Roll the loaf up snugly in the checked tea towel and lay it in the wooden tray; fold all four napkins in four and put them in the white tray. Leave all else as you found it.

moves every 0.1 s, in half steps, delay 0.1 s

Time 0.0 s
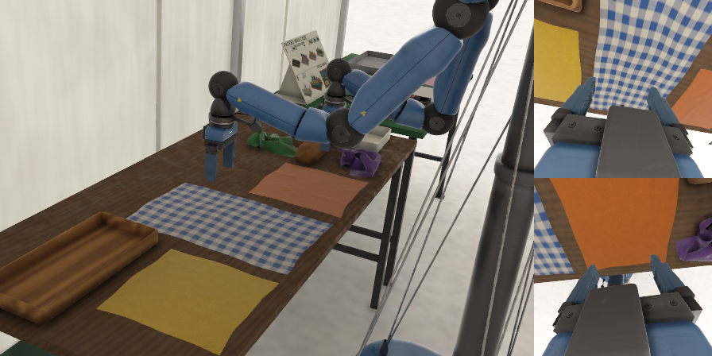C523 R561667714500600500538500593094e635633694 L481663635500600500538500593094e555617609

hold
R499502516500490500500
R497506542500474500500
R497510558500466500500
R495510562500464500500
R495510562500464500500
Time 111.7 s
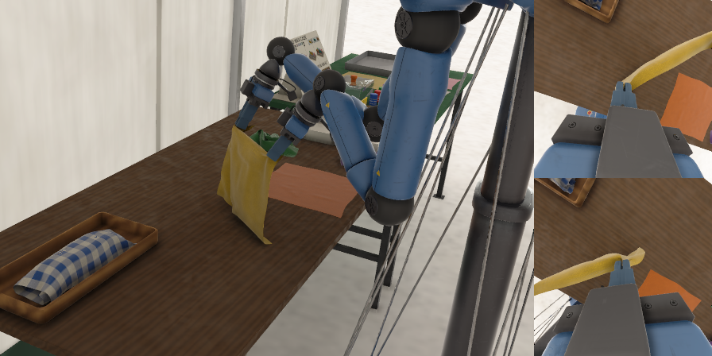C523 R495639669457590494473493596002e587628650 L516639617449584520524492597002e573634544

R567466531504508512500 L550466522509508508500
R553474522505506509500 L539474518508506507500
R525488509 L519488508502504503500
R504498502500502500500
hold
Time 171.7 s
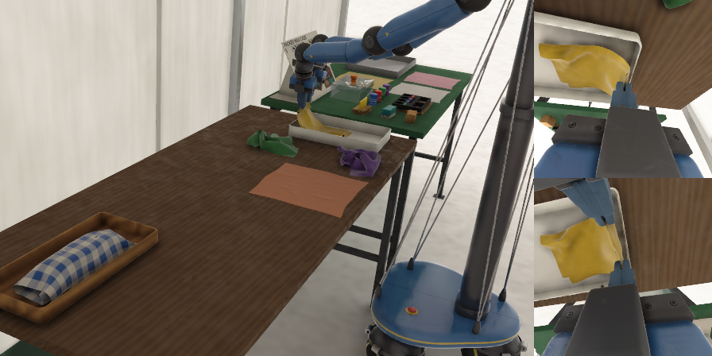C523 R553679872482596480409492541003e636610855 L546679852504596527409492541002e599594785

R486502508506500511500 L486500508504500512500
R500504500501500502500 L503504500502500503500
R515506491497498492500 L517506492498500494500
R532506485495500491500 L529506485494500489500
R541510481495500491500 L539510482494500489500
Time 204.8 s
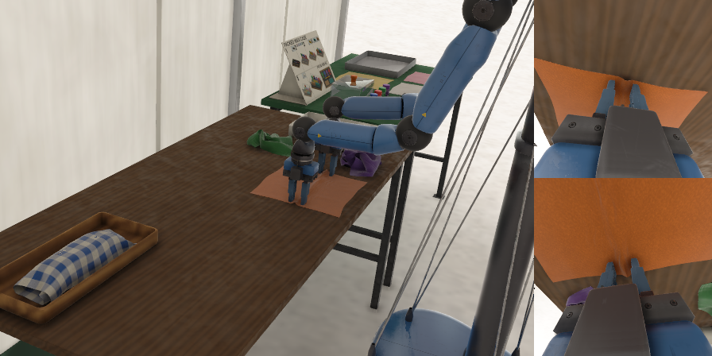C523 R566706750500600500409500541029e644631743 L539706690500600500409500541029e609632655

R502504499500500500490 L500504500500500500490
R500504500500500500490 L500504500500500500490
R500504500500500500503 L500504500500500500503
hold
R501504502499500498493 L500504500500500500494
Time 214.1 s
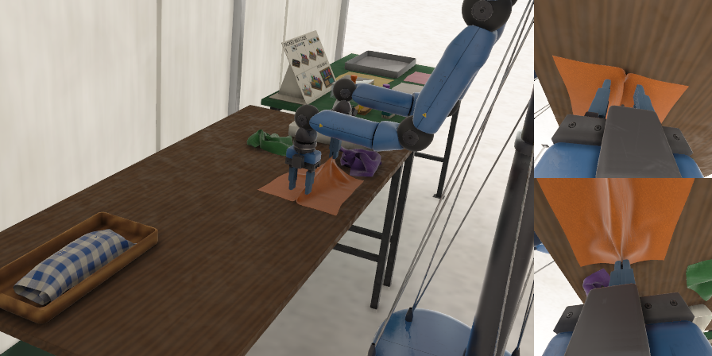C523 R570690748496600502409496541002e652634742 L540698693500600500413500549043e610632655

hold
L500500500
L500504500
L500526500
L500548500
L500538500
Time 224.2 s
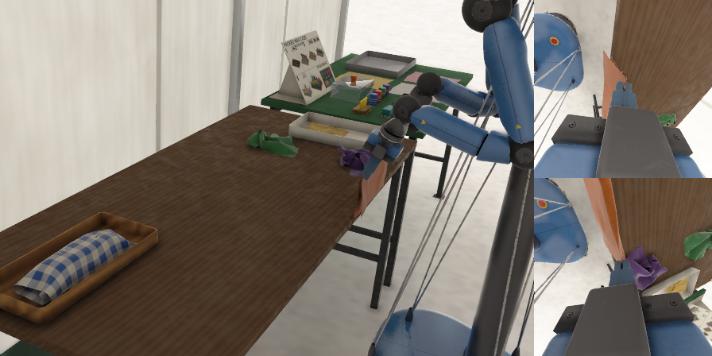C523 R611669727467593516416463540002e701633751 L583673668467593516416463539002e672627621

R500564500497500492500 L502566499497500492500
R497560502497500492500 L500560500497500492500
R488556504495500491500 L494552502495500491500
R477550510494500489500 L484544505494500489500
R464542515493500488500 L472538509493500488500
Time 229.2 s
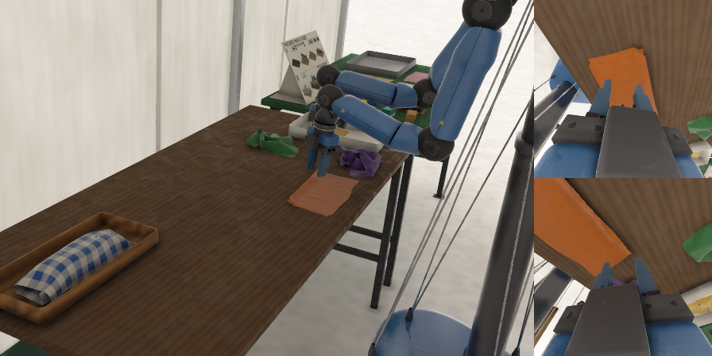C523 R558680747500600500442500581042e637628743 L549680688493600503441494581042e622636648

R500498497
hold
hold
hold
L500502500
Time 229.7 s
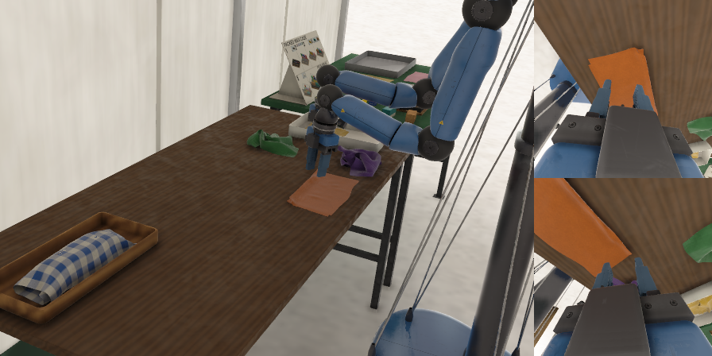C523 R558680747500600500441500581042e637628743 L550680688493600503441494581042e622636648

R500510500e498510501 L500510500e500510500
R500524500e498524501 L500524500e500526500
R500534500e498536501 L500534500e500536500
R500532500e500534500 L500532500e500534500
R500520500e500522500 L500518500e500522500
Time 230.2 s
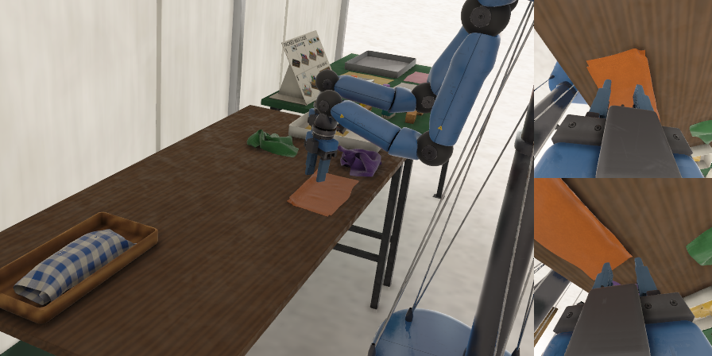C523 R558686747500600500441500581042e637634743 L549686688493600503441494581042e622642648

hold
hold
hold
hold
hold
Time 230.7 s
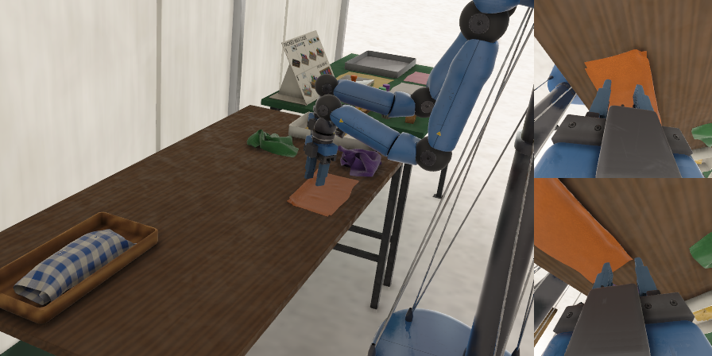C523 R558687747500600500441500581042e637635743 L549687688493600503441494581042e622643648

R495502484500516497500 L521504504500516503500
R491506469499530496500 L542506508499530506500
R489506463499534496500 L547506509499534508500
R492506463499534496500 L546506510499534508500
R490508465499534496500 L543508513498534507500
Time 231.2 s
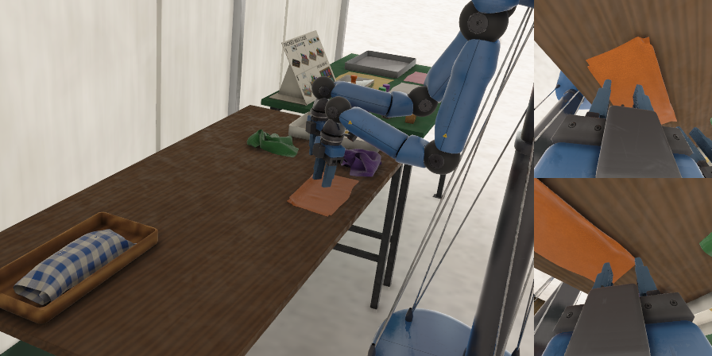C523 R556688740503600499460502592042e633633740 L558688690489599503460492591042e631644644

R489510466499534496500 L538510516498534507500
R488510469499534496500 L533512520499534506500
R490510467499534496500 L530512520499534506500
R491512466499532496500 L526512520499534508500
R490510467502532496500 L524512522496534508500
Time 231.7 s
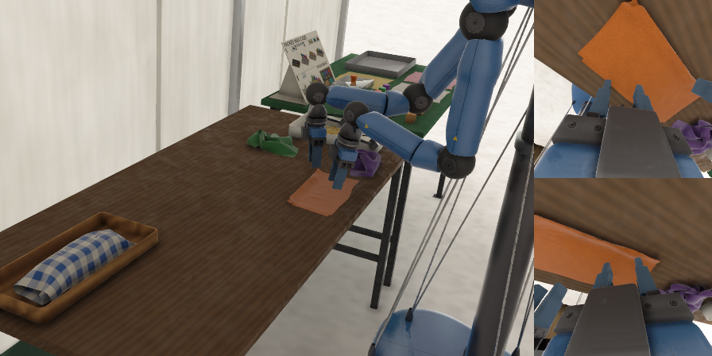C523 R553691731507600497492503600042e628630737 L567691695484598506492492599042e638645639

R491512469502534496500 L523514523496532508500
R491514472501534494500 L521518524498532507500
R492516471501534494500 L521520524498534507500
R490516470501534494500 L520520525496534508500
R491518472501534494500 L515520526496532508500
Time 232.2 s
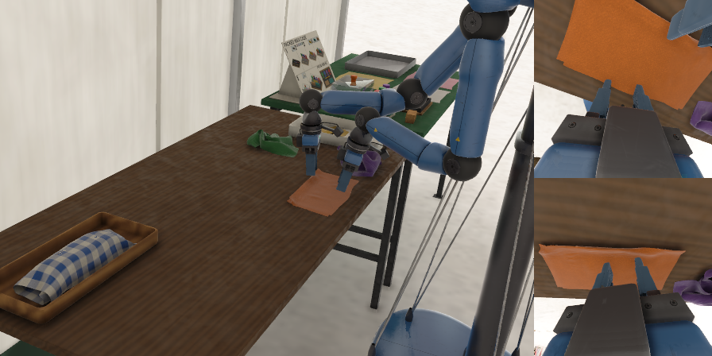C523 R550696722511599496524501597042e622625734 L573696701479597509525497597042e639644637

R492516473500532497500 L512520526498530507500
R497510482500518497500 L508512517498520504500
R501502494500506500500
hold
R501500502
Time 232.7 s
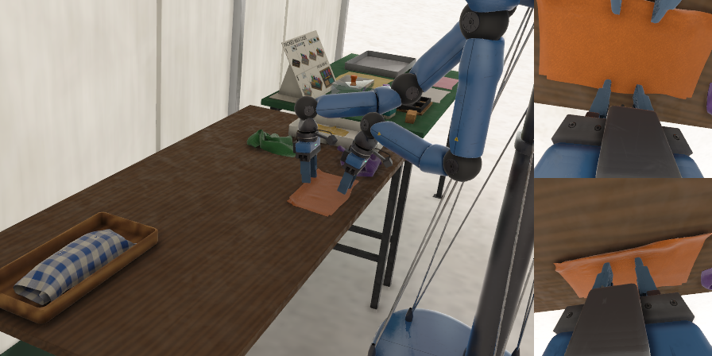C523 R549698718513599494542500591042e619623732 L575700706476597511542500591042e639644637

hold
hold
hold
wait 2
R500520500 L498516501
R500538500502498499500 L498530501500498500500
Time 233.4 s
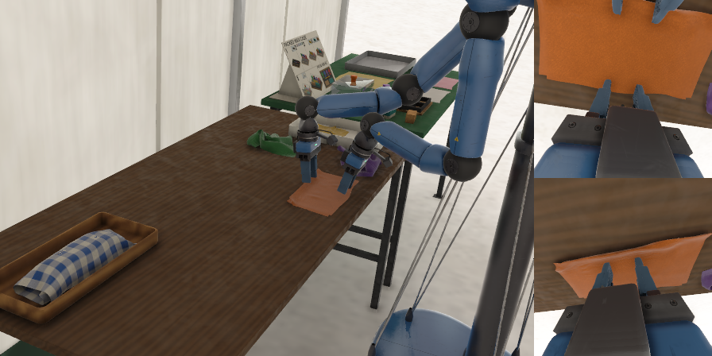C523 R549699718512599494542500591042e618622732 L575700706476597511542500591042e639644637

R498530501 L498524501
R498514501 L500512500
R500506500 L502506499
R502504499 L502506499
hold
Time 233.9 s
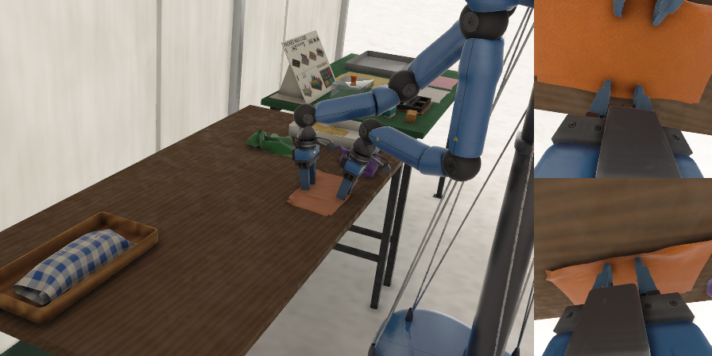C523 R549705718513599495541499591042e616620732 L575705706476597511541500591042e639644637

hold
R498502501500500500490 L500504500499500498490
R498502501500500500490 L500504500499500498490
R500500500500500500490 L500504500500500500490
hold
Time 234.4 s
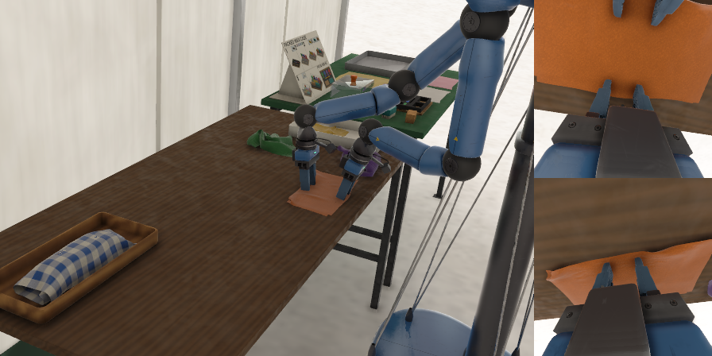C523 R549705718513599495541500591036e616620732 L575705706477597510541500591041e639644637

R500500500500500500503
L502504499500500500503
R500500500500500500494 L502504499500500500494
hold
R500500500500500500490 L502504499499500498490
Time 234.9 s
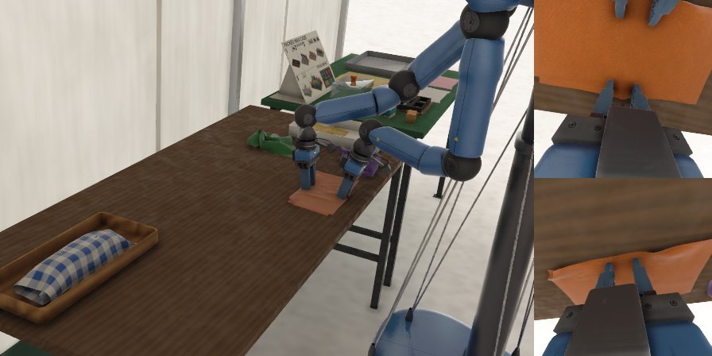C523 R549705718513599495541500591029e616620732 L575705706476597511541500591035e639644637

L502504499499500498490
R500500500500500500503
L500504500500500500504
hold
R500500500499500498490 L500504497500500500490
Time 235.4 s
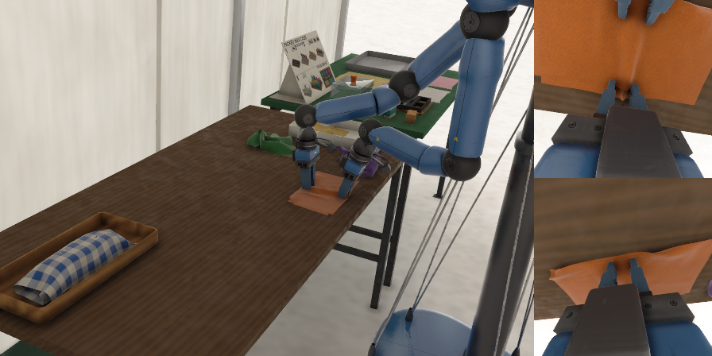C523 R549705718513599495541500591028e616620732 L575705706477597511541500591028e638644637

R500500500499500498490 L499504498500500500490
R498500501500500500490 L500504500500500500490
hold
R500500500500500500504 L502504499500500500490
L500504497500500500503
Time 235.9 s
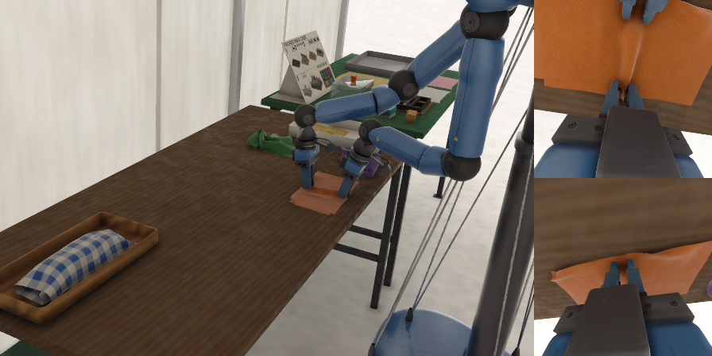C523 R549705718513599494541500591017e616620732 L575705706476597511541500591018e639644637

R500500500500500500495 L500504497500500500494
hold
R500500500500500500490 L502504499500500500492
R500500500500500500490 L500504500500502500490
R500500500500500500490
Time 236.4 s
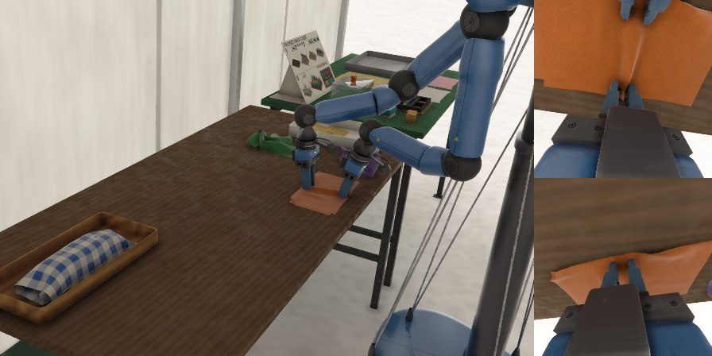C523 R549705718513599494541500591011e616620732 L575705706476596511542500591011e639644637

R500502500500500500503 L500504500499500498500
R500502500500500500496 L500504500499500498496
L500504500500500500500
hold
hold
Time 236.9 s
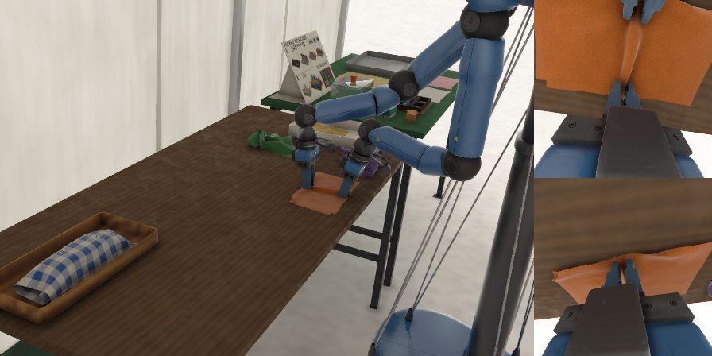C523 R549705718513599494541500591007e616620732 L575705706477597511542500591011e639644637

hold
R500500500500500500504 L500504497500500500503
R500500500500500500495 L500504497500500500495
hold
hold
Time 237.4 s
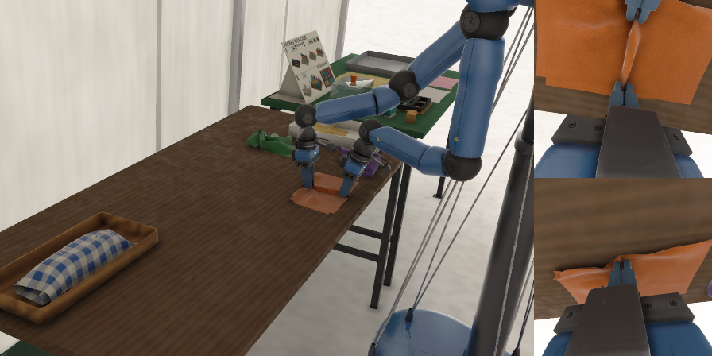C523 R549705718513599494541500591008e616620732 L575705706476597511542499591005e639644637

hold
hold
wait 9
R498502501
hold
hold
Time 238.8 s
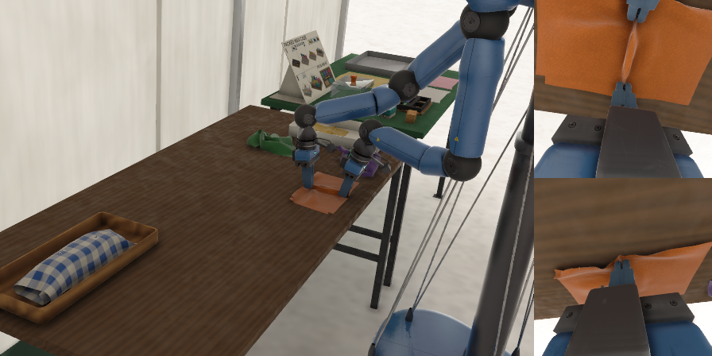C523 R549705718513599494541500591002e616620732 L575705706476596511542499591002e639644637

hold
R500498500 L500498497
R500484500e500484500 L500486497e498484501
R500466500e500464500 L500468500e498466501
R500452500e500456500 L501454502e498456501
R500450500e503460500 L503450500e498458501
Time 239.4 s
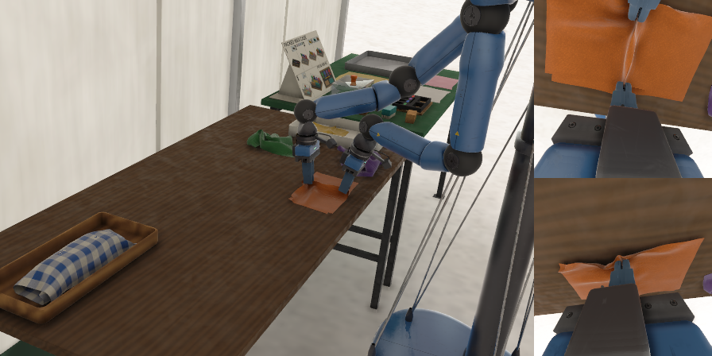C523 R549699718513599494541500591002e616614732 L575698706477597511542500591002e639638637

R500452500e503462500 L502452499e498460501
R500460500e500460500 L500462500e498460501
R500474500e493456501 L500476500e498462501
hold
hold
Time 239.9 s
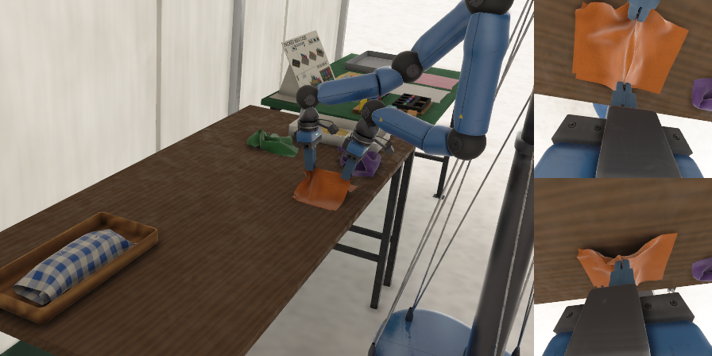C523 R549690718513599494541500591002e615604732 L575690706477597511542500591002e639629637

hold
hold
hold
R501472502500502500500 L502470499500502500500
R501444502500506500500 L502444499500504500500
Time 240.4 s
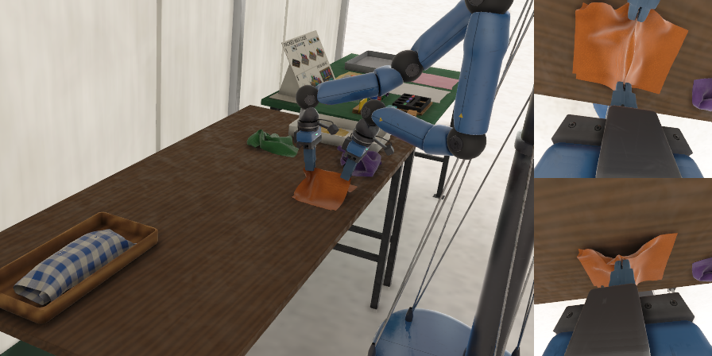C523 R549688718513599494542500591002e617606732 L575687706477597511542500591002e639629637

R504438505500506500500 L503438500500506500500
R506442505500506500500 L503442500500506500500
R508446507500506500500 L503446500500506500500
R506448508500508500500 L503450500500508500500
R510454513498518501500 L503452500497518502500
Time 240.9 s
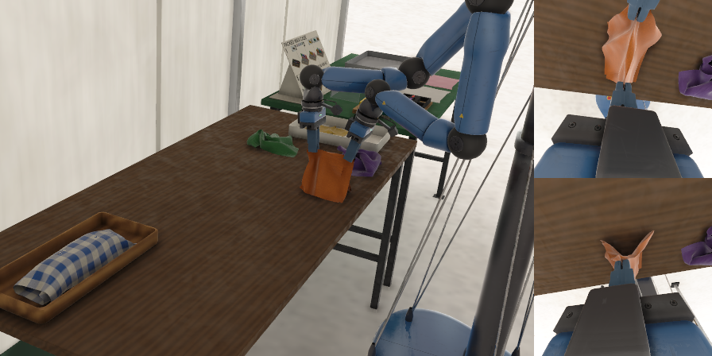C523 R550672720512599493548500588002e623611734 L576672706477596513548499588002e639629637

R515456516497528502500 L503454500495528504500
R524458522495532504500 L506458501495532504500
R528460526495532504500 L507462499495534504500
R532468528494534502500 L507468499495534504500
R532474528494534502500 L506474501495532504500
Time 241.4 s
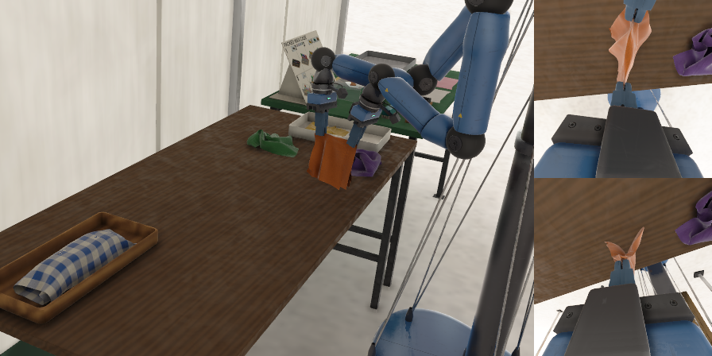C523 R557661726505599486571506570002e632617738 L577661706478596516572505570002e638629638

R532480528496532505500 L504480502495532504500
R532484528498530507500 L506484505496532505500
R536488530498530504500 L509486508498530507500
R539488531496530505500 L513486513496530508500
R539488531498530507500 L513488517496530508500
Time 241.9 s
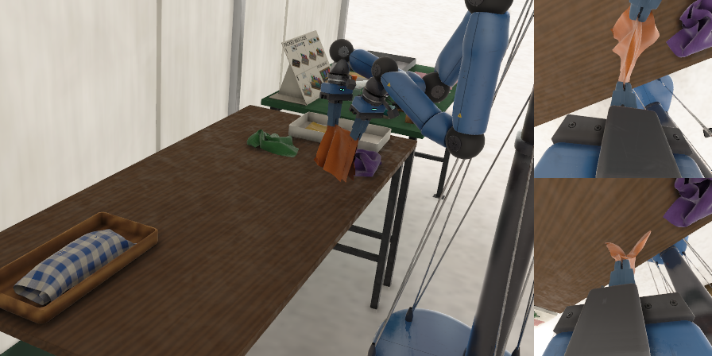C523 R566656734496598482588512545002e645623742 L579656708478596519588512545002e638629638

R539490531498532507500 L513490520498530507500
R542492531498532507500 L513492520496530505500
R543494530498530507500 L514492522496530505500
R545496528498530507500 L517494522498530507500
R548498526499530506500 L517496522498532507500
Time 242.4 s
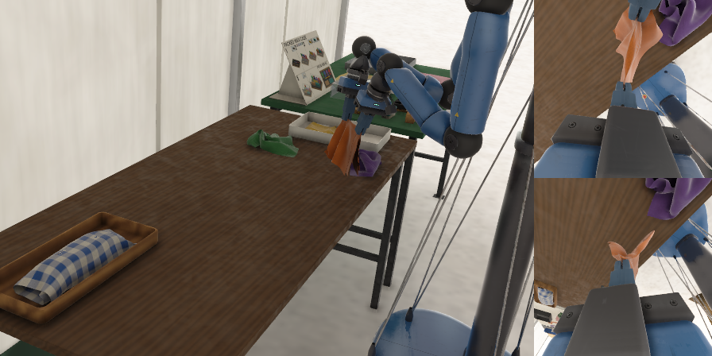C523 R578654743483597483597519517002e661628743 L583654714478595523597519517002e637629639

R551498524501532507500 L519498521499532508500
R553500522502534509500 L522498521502534509500
R556500520502532509500 L526500520502534509500
R560500519502532509500 L529500521502534509500
R565502515502534509500 L533500520502534509500
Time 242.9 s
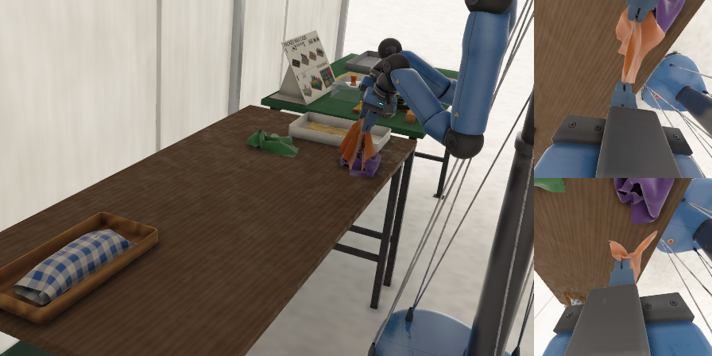C523 R593654749471595491595527487002e682629739 L590654720478593530595527486002e638629637

R567502514502534509500 L534502521502534509500
R571502513502534509500 L537502522502532509500
R567504511501532507500 L536502523502530509500
R542502508501520504500 L523502513501520504500
hold
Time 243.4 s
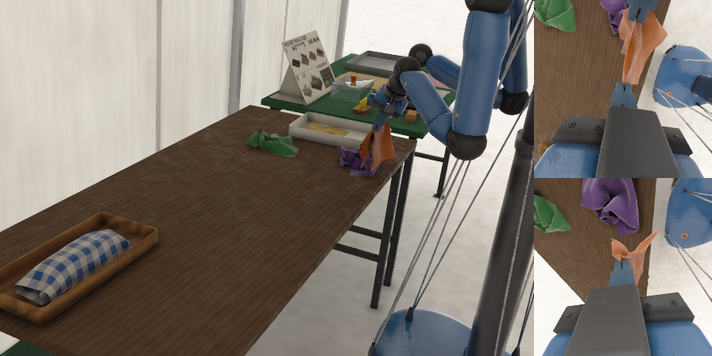C523 R610654752463593501586534461002e705625734 L599654725481591537586534461002e638629635

hold
R497502500
hold
hold
hold
